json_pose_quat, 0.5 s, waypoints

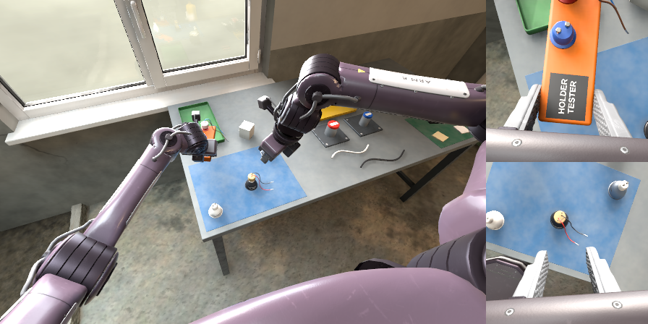R 486 -250 246, 34 5 -94, 40 -91 10, 42. L 660 -79 132, 48 -15 -86, -38 -92 -5, 55. Base. Camera 127 -29 725, 59 -22 -78, -35 -94 0
{"right": {"position": [0.486, -0.250, 0.246], "rotation": [0.012, 0.962, 0.212, 0.173], "gripper": 0.042}, "left": {"position": [0.660, -0.079, 0.132], "rotation": [0.026, 0.946, -0.193, 0.259], "gripper": 0.055}, "base": [0.000, 0.000, 0.000]}

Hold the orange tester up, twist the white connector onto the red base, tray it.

{"right": {"position": [0.487, -0.250, 0.246]}, "left": {"position": [0.656, -0.059, 0.132], "rotation": [0.023, 0.948, -0.178, 0.263], "gripper": 0.046}, "base": [0.005, -0.002, -0.028]}
